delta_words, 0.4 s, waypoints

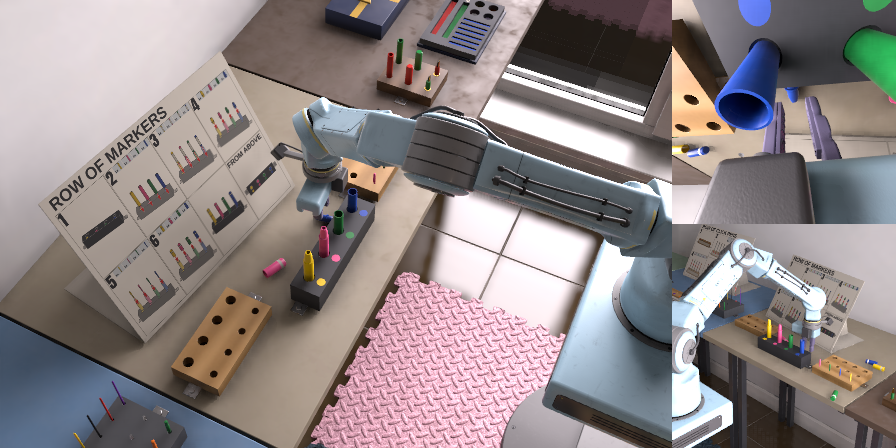R -18 1166 958, 1 100 0, -34 1 -94, 22. Base. Camera 1207, 0 79 61, 100 0 0

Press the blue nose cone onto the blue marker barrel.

R down 10 tipaway 0 B500500500
